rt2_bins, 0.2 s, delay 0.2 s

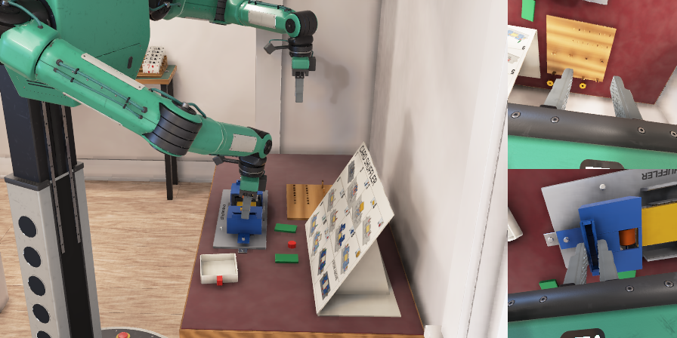R 396 207 80, -11 -4 -99, -43 90 1, 15. L 415 504 334, 0 0 -100, -43 90 0, 50. Base. Camera 1129 -1153 902, -42 81 -41, 89 46 0

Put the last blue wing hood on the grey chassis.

0 128 128 126 128 128 128 255 128 128 128 128 128 128 140 128 128 128
